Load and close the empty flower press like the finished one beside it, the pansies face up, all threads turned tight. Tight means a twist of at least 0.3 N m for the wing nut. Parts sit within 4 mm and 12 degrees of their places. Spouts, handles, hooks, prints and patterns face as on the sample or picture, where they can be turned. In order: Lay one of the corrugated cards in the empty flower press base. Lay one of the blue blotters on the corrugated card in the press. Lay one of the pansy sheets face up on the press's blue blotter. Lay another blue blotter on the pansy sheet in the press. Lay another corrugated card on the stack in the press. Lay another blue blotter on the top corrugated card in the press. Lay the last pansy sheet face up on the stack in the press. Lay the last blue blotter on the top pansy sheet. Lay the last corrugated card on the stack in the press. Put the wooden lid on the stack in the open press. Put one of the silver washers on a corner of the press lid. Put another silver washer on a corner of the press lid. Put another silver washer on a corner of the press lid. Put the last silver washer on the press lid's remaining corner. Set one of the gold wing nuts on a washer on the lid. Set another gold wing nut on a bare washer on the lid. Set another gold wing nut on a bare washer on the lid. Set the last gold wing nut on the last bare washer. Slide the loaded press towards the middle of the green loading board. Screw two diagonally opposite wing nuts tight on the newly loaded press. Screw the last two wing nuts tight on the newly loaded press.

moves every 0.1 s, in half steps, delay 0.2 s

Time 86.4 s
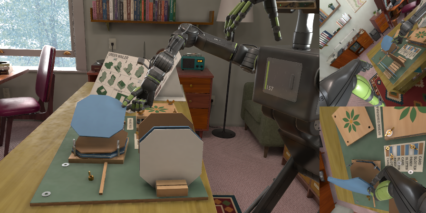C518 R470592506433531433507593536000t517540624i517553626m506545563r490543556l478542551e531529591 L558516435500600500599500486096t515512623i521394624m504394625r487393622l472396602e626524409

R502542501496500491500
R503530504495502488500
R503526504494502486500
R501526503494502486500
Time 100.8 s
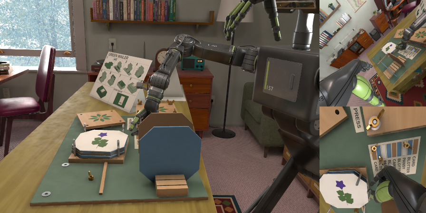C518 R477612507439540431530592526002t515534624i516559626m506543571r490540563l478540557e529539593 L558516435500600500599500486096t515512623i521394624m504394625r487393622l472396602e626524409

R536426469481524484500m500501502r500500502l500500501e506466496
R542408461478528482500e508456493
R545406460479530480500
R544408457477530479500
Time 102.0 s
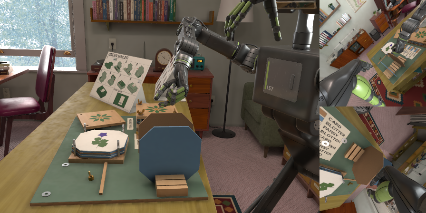C518 R506573479420545461559560446002t515534624i516559626m506543574r490540566l479539560e534518581 L558515435500600500599500486096t515512623i521394624m504394625r487393622l472396602e626524409

R564496436464546468500
R563496438464546468500
R563496438464546468500
R563496438464544470500
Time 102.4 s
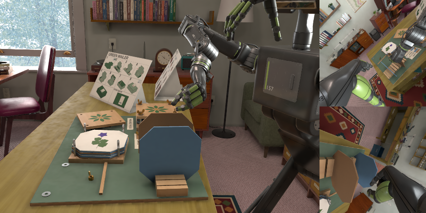C518 R519573465421556476546529416002t515534624i516559626m506543574r490540566l479539560e535518568 L558516435500600500599500486096t515512623i521394624m504394625r487393622l472396602e626524409

R558498440465542471500
R533514449472536477500
R506526462480526483500
R496520482489512490500
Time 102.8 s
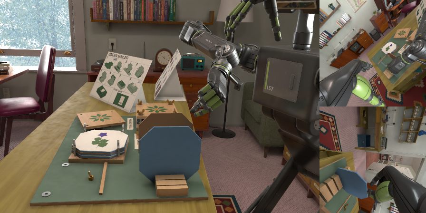C518 R530574452428567485521501402002t515534624i516559626m506543574r490540566l479539560e535525553 L558516435500600500599500486096t515512623i521394624m504394625r487393622l472396602e626524409

hold
R500498504
hold
hold
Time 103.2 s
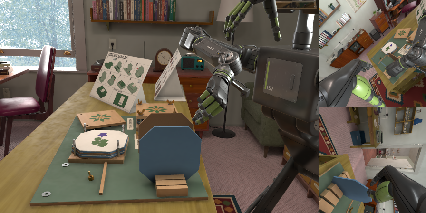C518 R530577449430570486516495401002t515534624i516559626m506543574r490540566l479539560e535528551 L558516435500600500599500486096t515512623i521394624m504394625r487393622l472396602e626524409

hold
hold
R498498504
hold
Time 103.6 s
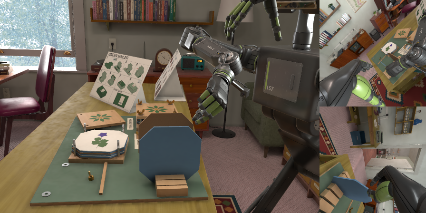C518 R530577449430570485516496401002t515534624i516559626m506543574r490540566l479539560e535529551 L558516435500600500599500486096t515512623i521394624m504394625r487393622l472396602e626524409

hold
hold
R489512499500502500500
R475524496e497512496
R471528496
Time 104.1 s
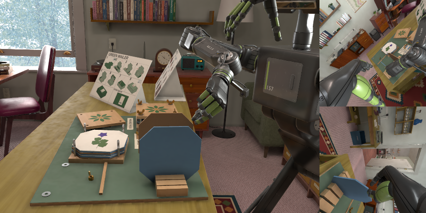C518 R529577449430570485516496401002t515534624i516559626m506543574r490540566l479539560e534529551 L558516435500600500599500486096t515512623i521394624m504394625r487393622l472396602e626524409

R477522497t500504500i500495500
R487514500
Rt500504500i501494500
R500498504t500504500i501495499
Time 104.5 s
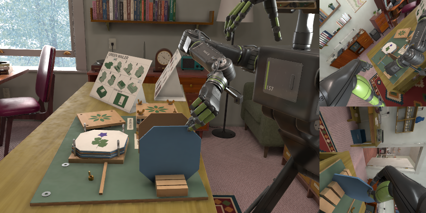C518 R524583448430570486515496401000t515536624i516557626m506543574r490540566l479539560e534532550 L558516435500600500599500486096t515512623i521394624m504394625r487393622l472396602e626524409

Rt500504499i501494498
Rt501513495i502486494m500500497r500500498l500501498
Rt503522491i504479490r500500497l501500497
R499494502t503523490i504478489m500500497l501500497
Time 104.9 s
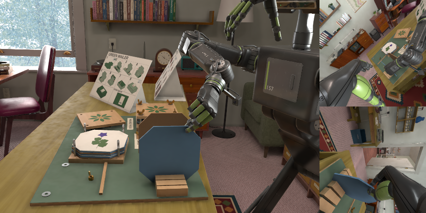C518 R523584448430570486515496401000t515537625i516554626m506543574r490540566l479539560e533532550 L558516435500600500599500486096t515512623i521394624m504394625r487393622l472396602e626524409

R493472501500500504500t503523490i504478489m500500497r500500497l501500497
R484446501499500511500m500500497r500500497
R466436501498500517500m500500497r500500497l500500498
R449442499497500519500m500500497r500500497l500500498
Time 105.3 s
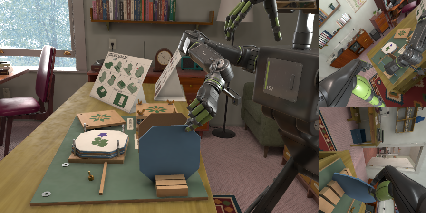C518 R522580448428568486515496401000t515539624i517552625m506544570r490540562l479539556e534530551 L558516435500600500599500486096t515512623i521394624m504394625r487393622l472396602e626524409

R426456496497500523500e503490504
R408470496497500528500m500500497r500501497l500501498
R405480501501496530500
R412486509507492530500
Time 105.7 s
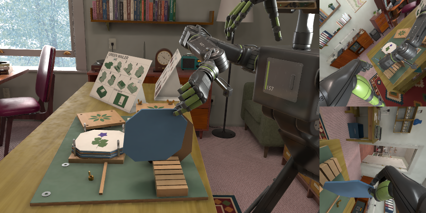C518 R508569446418556485516497401000t514539624i518552625m506544566r491540559l479539553e535527552 L558516435500600500599500486096t515512623i521394624m504394625r487393622l472396602e626524409

R432492524517486529500t504523490m500501498r499501499l500501499e499488515
R456500538526480524500
R472504546529478522500
R482510549531478518500t505523490r500501499l500501499
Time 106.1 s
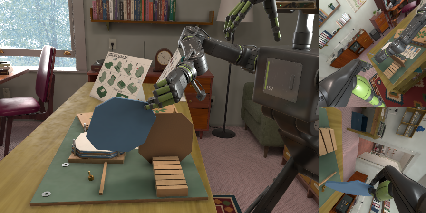C518 R491567449410539482523510403000t514539624i518552625m506544564r490541557l479541552e534525555 L558516435500600500599500486096t515512623i521394624m504394625r487393622l472396602e626524409

R486510549531478518500
R486510549534478517500
R485512551534478517500e512466520
R486510549532478516500e505482525
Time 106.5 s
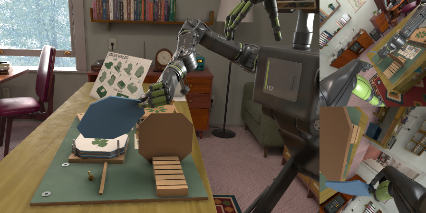C518 R486569459408530475536536414000t515539624i518552625m506545563r490542556l478542551e536518562 L558516435500600500599500486096t515512623i521394624m504394625r487393622l472396602e626524409

R486510549534478517500e499494529
R486510549533476519500e495502531
R486512549533476519500e489514535
R486510549534478517500e486522536
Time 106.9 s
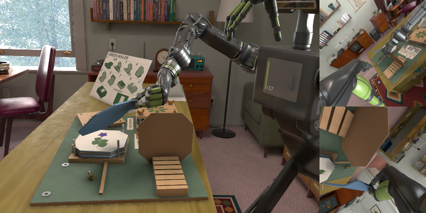C518 R483571467409526467542557429000t515539624i518552625m506545563r490542556l478542551e536515566 L558516435500600500599500486096t515512623i521394624m504394625r487393622l472396602e626524409

R486510549534478517500e487522534
R486510549533476519500
R486510549535476520500
R487508547533476519500t506523490i503478490r500501500
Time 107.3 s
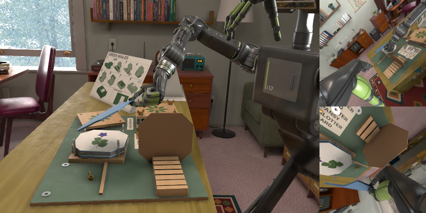C518 R480573477412523458543577453000t515539624i518552625m506545563r490542556l478542551e534519575 L558516435500600500599500486096t515512623i521394624m504394625r487393622l472396602e626524409

R485508546533478519500e495514527
R484508548533478519500e495516527
R484508548534478517500e500508522
R486508549534478517500e501504521
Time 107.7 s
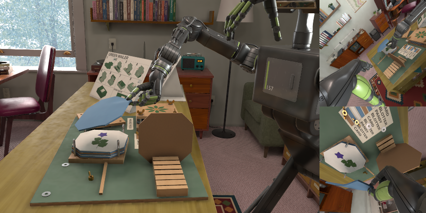C518 R477576487417522448536591481000t515539624i517553626m506545563r490543556l478542551e533520581 L558516435500600500599500486096t515512623i521394624m504394625r487393622l472396602e626524409

R487508547533476519500e497512523
R485508546533476519500e497514523
R485510546533478519500
R485512544531480518500
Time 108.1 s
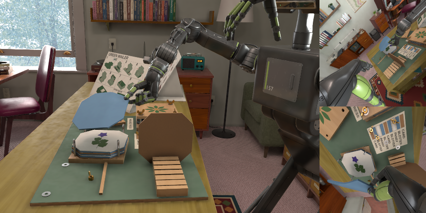C518 R474578497424525440524597510000t516539624i517553626m506545563r490543556l478542551e533522587 L558515435500600500599500486096t515512623i521394624m504394625r487393622l472396602e626524409

R489526535524484514500e495518513
R494538524516488508500e490532511
R498528513509494505500e493524505
R499508506
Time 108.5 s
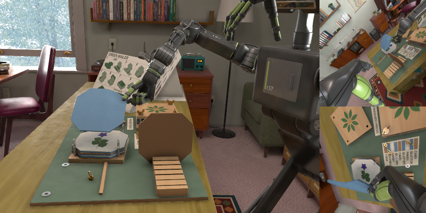C518 R471584506430530435507593535000t516539624i517553626m506545563r490543556l478542551e533526592 L558516435500600500599500486096t515512623i521394624m504394625r487393622l472396602e626524409

hold
hold
hold
hold
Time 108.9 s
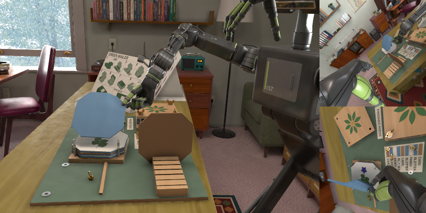C518 R470586507431531435506592538000t516539624i517553626m506545563r490543556l478542551e532527592 L558516435500600500599500486096t515512623i521394624m504394625r487393622l472396602e626524409

R503498499
hold
R503496499
hold
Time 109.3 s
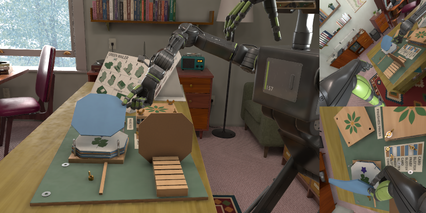C518 R470586507431531435506592538000t516539624i517553626m506545563r490543556l478542551e532527592 L558516435500600500599500486096t515512623i521394624m504394625r487393622l472396602e626524409

hold
hold
R500518500489500495500
R500540500480500490500
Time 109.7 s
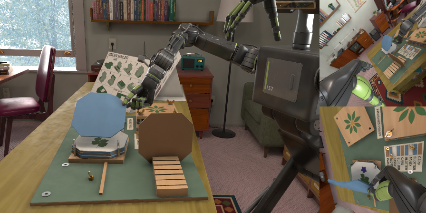C518 R470586507431531435506592538000t516539624i517553626m506545563r490543556l478542551e532527592 L558516435500600500599500486096t515512623i521394624m504394625r487393622l472396602e626524409

R499552502484500492500
R499550502494500495500
R502542501499500493500
R502532501498500490500
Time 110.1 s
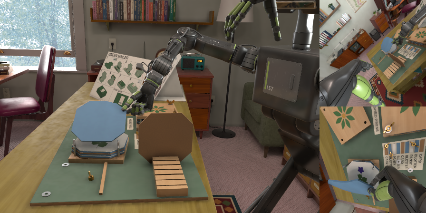C518 R470595506432528432511595528000t516539624i517553626m506545563r490543556l478542551e531534593 L558516435500600500599500486096t515512623i521394624m504394625r487393622l472396602e626524409

R501526503497500487500
R502526505497500487500
R501524503499500488500t507523490
R501526503500500487500e496514491
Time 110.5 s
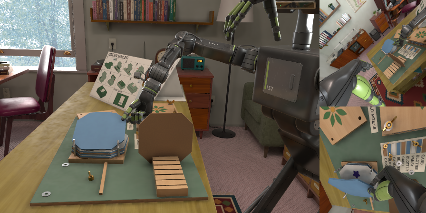C518 R470602506435533432518594528000t516539624i517553626m506545563r490543556l478542551e530537593 L558516435500600500599500486096t515512623i521394624m504394625r487393622l472396602e626524409

R501526503498500486500e496514491
R500524504497500487500t504518493i503483493e496514494
R501512503499500493500t501506498i501494498
R502498501t499499500i500501500
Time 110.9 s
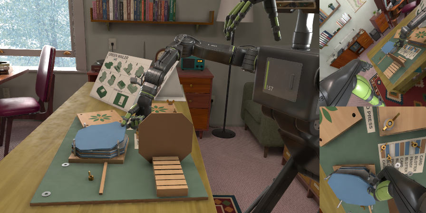C518 R470608507438538432527593527000t517539624i517553626m506545563r490543556l478542551e529539592 L558516435500600500599500486096t515512623i521394624m504394625r487393622l472396602e626524409

R506494501t499497500i500503500
R511498501t500496500i500503500
R520502501
R524504501i500503500m500500501
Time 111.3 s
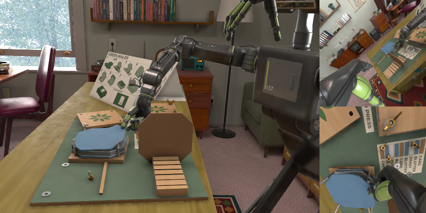C518 R470609507439539431530592526000t516537624i516555626m506545563r490543556l478542551e529540591 L558516435500600500599500486096t515512623i521394624m504394625r487393622l472396602e626524409

R531506500t499500500m500499505r500498504l500499501
R536506500m500499504r500499504l501498505
R524502501i499501500m500499507r500498507l500498504
Rl501498506
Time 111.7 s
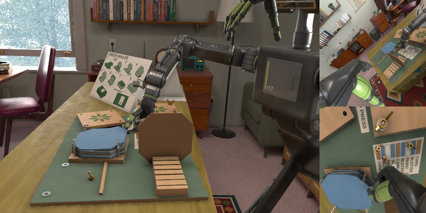C518 R475611507439540431530592526002t516534624i516558626m506544565r490542557l478542551e529540593 L558516435500600500599500486096t515512623i521394624m504394625r487393622l472396602e626524409

Rm500500505r500499505
R502498501r500500502l501500504
R508494497497502496500m500500502r500500502
R539474481486518488500l500500501
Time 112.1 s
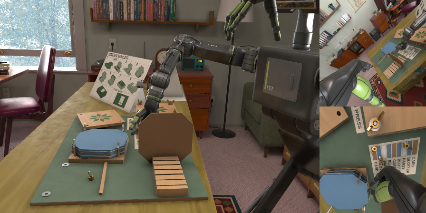C518 R477611507439539431530592526002t516535624i516559626m507543572r490540565l479539558e530539594 L558516435500600500599500486096t515512623i521394624m504394625r487393622l472396602e626524409

R571450466473536477500m500500501
R583440461468544470500e506472501
R581442460464546468500e505474498
R573446463464546468500
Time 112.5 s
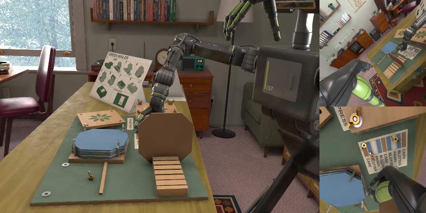C518 R487604502432538437544590508002t516535624i516559626m507543574r490540566l479539560e531535595 L558516435500600500599500486096t515512623i521394624m504394625r487393622l472396602e626524409

R564450467464546468500
R557456471464546468500
R554458474463546468500
R551458474463546468500
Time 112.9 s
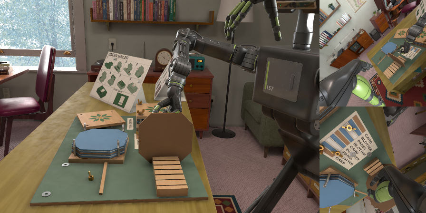C518 R501593495422541452559574468002t516535624i516559626m507543574r490540566l479539560e531532594 L558516435500600500599500486096t515512623i521394624m504394625r487393622l472396602e626524409

R549458473464546468500
R549458473464546468500
R548458475464546468500
R548458475464546468500
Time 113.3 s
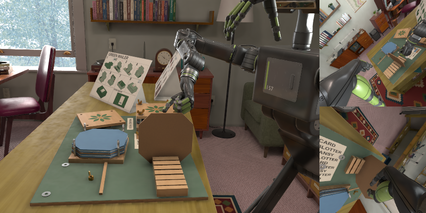C518 R511586490419548466558551436002t516535624i516559626m507543574r490540566l479539560e531533594 L558516435500600500599500486096t515512623i521394624m504394625r487393622l472396602e626524409

R548456475464546468500
R549458473464546468500
R547464474465544471500
R528492476473532477500
